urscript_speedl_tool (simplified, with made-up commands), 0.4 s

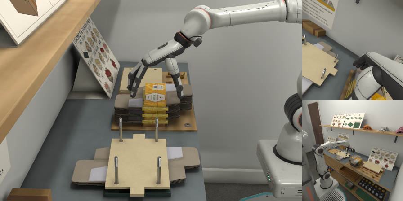R 23 594 1336, -4 99 -11, -100 -4 0, 136, tips 21 -18 174, 30 148 177, 5 150 177, -17 151 172, -40 148 145. Base. Camera 759, 0 42 91, 100 -1 0

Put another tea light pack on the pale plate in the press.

speedl(in_tool([-0.216, -0.047, -0.020, -0.03, 0.06, 0.01]), a=5)
rq_move(0)
set_thumb([0.000, 0.000, 0.000])
set_index([0.000, 0.003, 0.001])
set_middle([0.000, 0.000, 0.000])
set_ring([0.000, 0.000, 0.000])
set_little([0.000, 0.000, 0.000])
set_base([0.000, 0.000, 0.000])
